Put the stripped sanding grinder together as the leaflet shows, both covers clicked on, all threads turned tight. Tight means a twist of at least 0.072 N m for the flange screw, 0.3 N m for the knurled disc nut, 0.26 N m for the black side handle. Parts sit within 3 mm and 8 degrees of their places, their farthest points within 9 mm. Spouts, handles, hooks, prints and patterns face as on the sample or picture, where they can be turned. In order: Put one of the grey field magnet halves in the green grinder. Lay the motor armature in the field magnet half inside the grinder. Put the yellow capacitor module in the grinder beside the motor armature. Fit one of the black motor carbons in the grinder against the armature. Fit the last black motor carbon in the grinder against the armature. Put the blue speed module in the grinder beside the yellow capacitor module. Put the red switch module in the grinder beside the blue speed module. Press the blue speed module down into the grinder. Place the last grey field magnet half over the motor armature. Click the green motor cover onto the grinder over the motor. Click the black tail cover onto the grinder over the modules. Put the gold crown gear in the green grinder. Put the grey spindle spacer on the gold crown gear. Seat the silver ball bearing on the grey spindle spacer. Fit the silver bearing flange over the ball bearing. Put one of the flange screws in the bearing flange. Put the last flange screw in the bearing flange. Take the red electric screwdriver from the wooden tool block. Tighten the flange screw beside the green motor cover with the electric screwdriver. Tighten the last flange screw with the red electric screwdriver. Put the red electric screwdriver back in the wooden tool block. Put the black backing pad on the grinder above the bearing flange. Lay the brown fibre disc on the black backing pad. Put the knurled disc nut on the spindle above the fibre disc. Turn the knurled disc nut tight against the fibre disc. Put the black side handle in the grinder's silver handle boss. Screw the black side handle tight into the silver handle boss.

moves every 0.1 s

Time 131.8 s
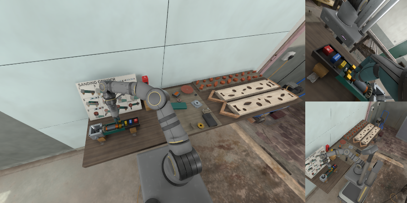C549 R446639336500600500526500403000t507539603i515539604m506537561e506581326

Ri501495498
Rt506502500i500499500m500500497
Rt506501500i499500500
Rt505500500i500501500m500500499
Rt505498501i501503501m500500501
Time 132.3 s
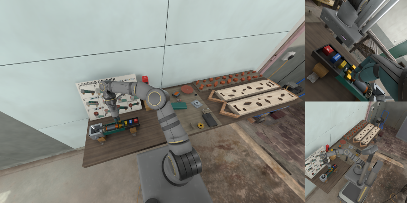C549 R446639336500600500526500403000t507538603i515539604m506537558e506580326

Rt505498501i501504502m500500503
hold
Rt504498500m500500503
Rt504503499i501499500m500500501
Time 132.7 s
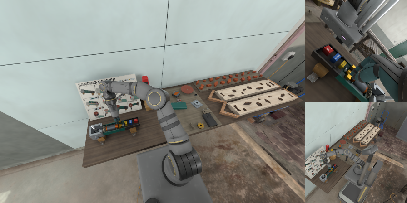C549 R446639336500600500526500403000t508537603i516541605m506537561e506580326

Rt504502499i501500500
Rt502492502i500511503m499500507
Rt499475504i501530504m499505525
Rt500464503i502541502m498534541
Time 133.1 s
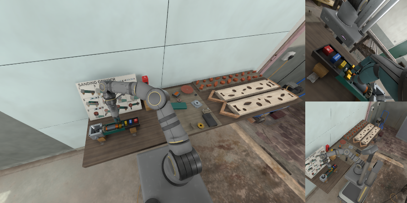C549 R446639336500600500526500403010t508525606i517557608m504537578e506580326

Rt503463499i502537497m499547535
Rt504470496m500545519
Ri501514496m498527503
Rm499512500
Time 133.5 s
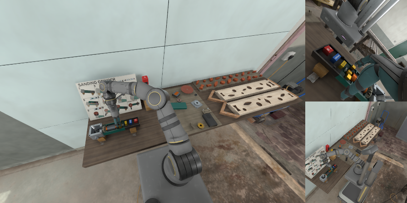C549 R446639336500600500526500403081t512491603i519584606m504586605e506580326

Rt501497499i500506498
hold
Ri499503499m500501500
hold
hold
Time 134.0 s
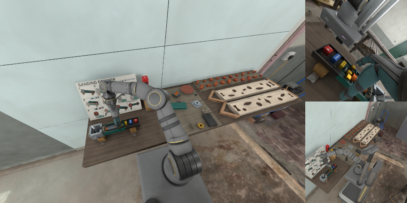C549 R446639336500600500526500403081t512489603i518588605m503589605e506580326

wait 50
R502496501500504500500t500508502i500497501m500498500
R503491502500508500500t500510502i500492501m500492500
R506486504500515500500t500509501i500489501m500489500
R510483507500520500500t500505500m500490500
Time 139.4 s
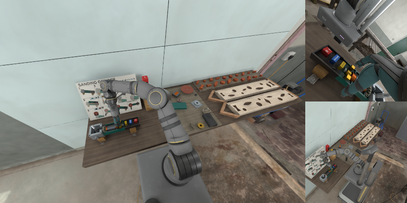C549 R447638336500600500519500402071t513498605i518581607m503583605e508579326

R515481510500524500500t500504500m500495500
R519480514500526500500i500501499m500497500
R525480517500527500500t500503501m500499500
R529479521500527500500t500507500i500498500m500498499
